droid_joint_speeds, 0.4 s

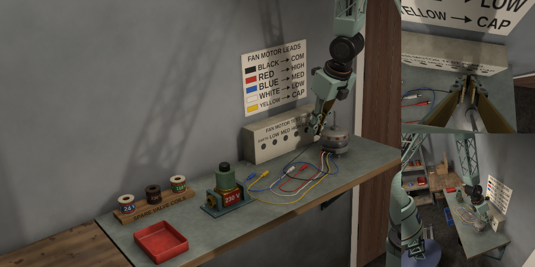R joints 29 42 128 -47 -15 19, 685 -293 82, 39 0 -92, 0 -100 0, 11. Torso joints 230. Base. Camera -372 822 697, 80 -48 -37, -54 -83 -10

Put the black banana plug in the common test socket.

[0.00, 0.00, -0.02, -0.04, 0.01, 0.05, 1.00, 0.000, 0.000, 0.000, 0.000]
